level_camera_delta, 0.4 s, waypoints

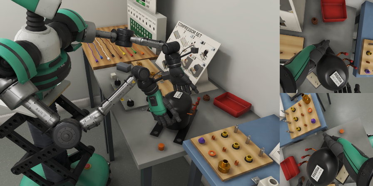R 140 576 760, 71 54 45, -9 70 -71, 0, tips 65 96 80, 24 81 104, 4 90 113, -15 85 107, -31 68 91. L 181 577 850, -10 57 -81, -51 -73 -45, 0, tips 64 -95 80, 23 -81 105, 5 -91 112, -15 -84 108, -31 -69 91. Base. Camera 1485, 0 55 84, 100 1 0

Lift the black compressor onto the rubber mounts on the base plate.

R514472507503500496500t500501500m501478492r503473490l500500500 L502472478496501500500t500499500i500502499m500529489r503518492 B500500500
